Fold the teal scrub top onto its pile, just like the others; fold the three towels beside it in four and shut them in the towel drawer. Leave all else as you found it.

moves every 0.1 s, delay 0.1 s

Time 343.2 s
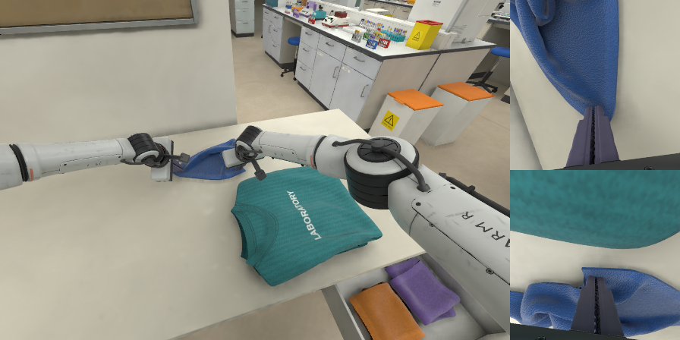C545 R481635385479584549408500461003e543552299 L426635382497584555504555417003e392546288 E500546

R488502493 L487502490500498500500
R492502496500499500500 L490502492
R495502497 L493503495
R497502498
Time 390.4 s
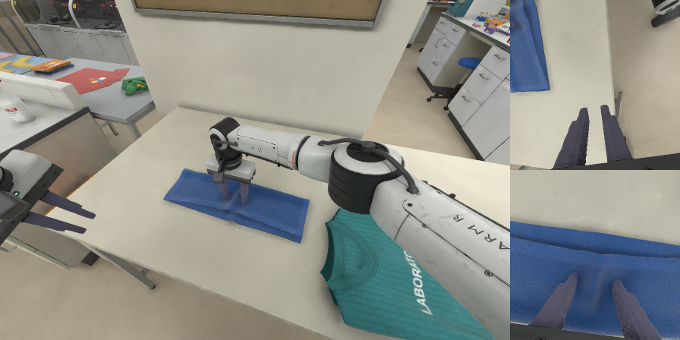C545 R482636348501600501406500533055e536553298 L409595304500597526474525407020e361536229 E500546

hold
hold
R501503500500500500500
hold
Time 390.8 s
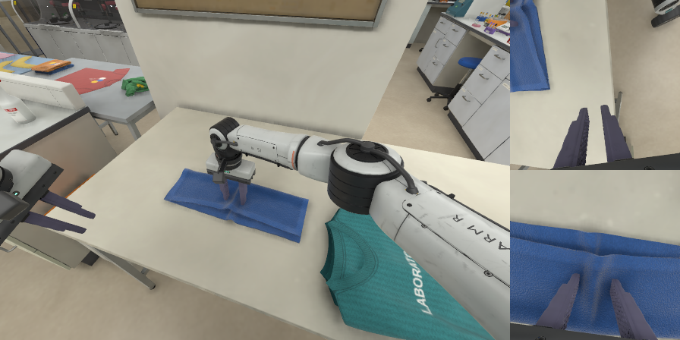C545 R482636348501600502406500533049e537553298 L409595304500597526474525407020e361536229 E500546

hold
R501504499500500500490
R501504499500500500490
R501503500500500500494
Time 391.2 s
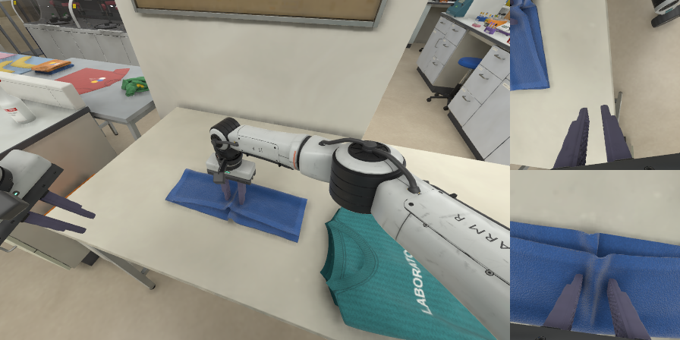C545 R482636348500600502406500533039e537553298 L409595304500597526474525407020e361536229 E500546

hold
hold
hold
hold
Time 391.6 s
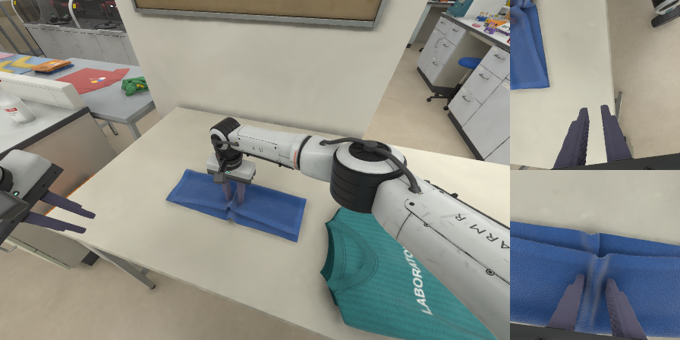C545 R482636348500600502406499533034e537553298 L409595304500597526474525407020e361536229 E500546

hold
R501504499499500499490
R501504499499500499490
R501504499500500500497
hold
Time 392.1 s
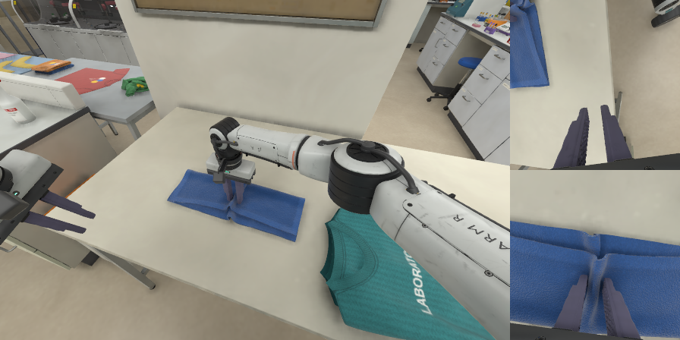C545 R482636348500600502406500533023e537553298 L409595304500597526474525407020e361536229 E500546

hold
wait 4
R501504499499500500490
R501504499499500499490
R501504499500500499490
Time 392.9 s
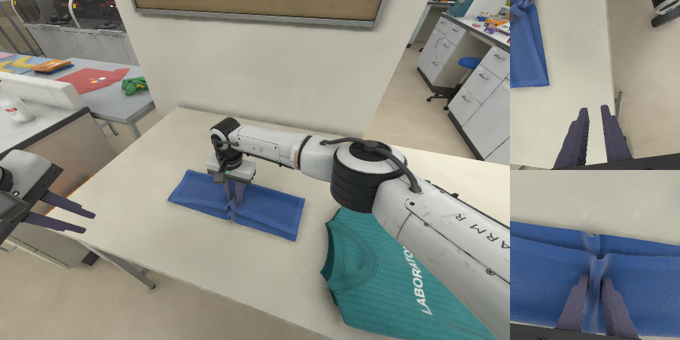C545 R482636348500600502406499533023e537553298 L409595304500597526474525407020e361536229 E500546

hold
R501504500499500500492
R501504500499500500492
R501504499500500500494
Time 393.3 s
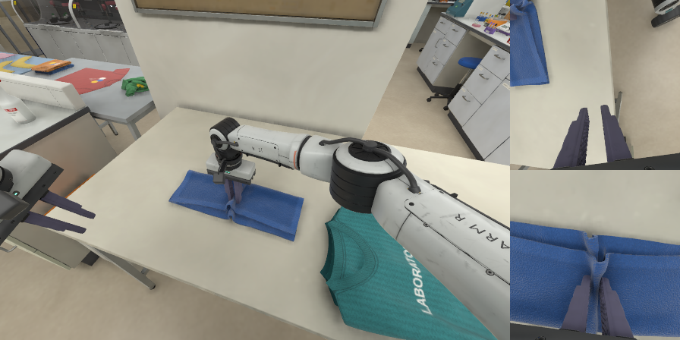C545 R482636348500600502406500533012e537553298 L409595304500597526474525407020e360536229 E500546

R501504499500500500494
R501504499499500499494
hold
hold
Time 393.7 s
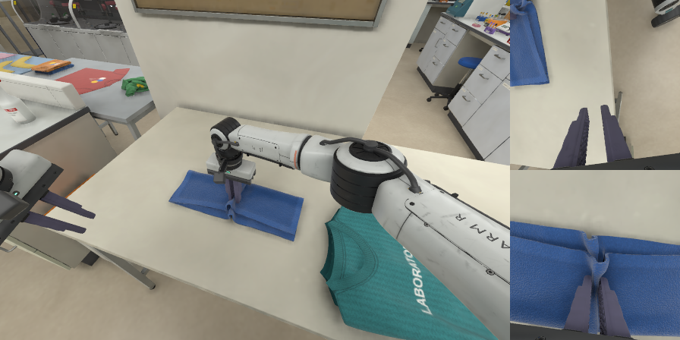C545 R482636348500600502406500533012e537553298 L409595304500597526474525407020e360536229 E500546

R501504499500500500500
hold
hold
hold
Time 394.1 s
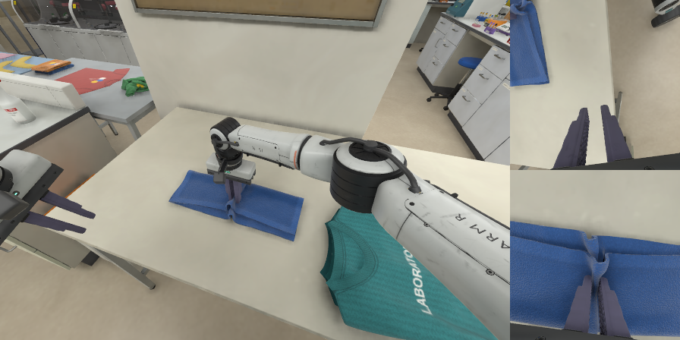C545 R482636348500600502406499533011e537552298 L409595304500597526474525407020e360536229 E500546

R501501499
R501498499
R501493500
R500487499500500499500
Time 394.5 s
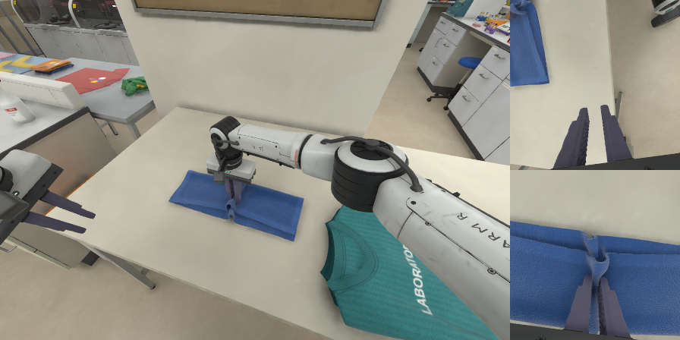C546 R482635347500600502406500533011e538551298 L409595304500597526474525407020e361536229 E500546

R500482499
R500479500501500500500
R500478500
R500479499
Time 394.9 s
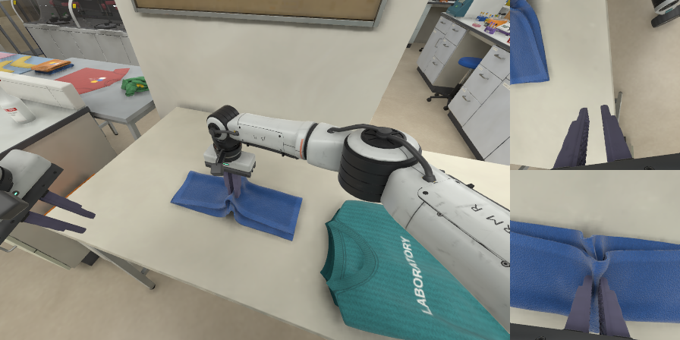C545 R482626347501600503406500533011e541547300 L409595304500597526474525407020e360536229 E500546

R500479500500500499500
R500478500501500499500
R499477499
R501476499
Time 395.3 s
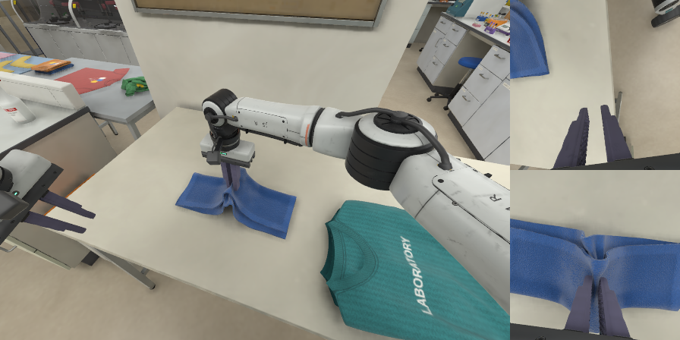C545 R482618347501600504406500533011e542543300 L409595304500597526474525407020e361536229 E500546

R501474498500500500500
R501473498501500499500
R500472498
R500472498501500500500
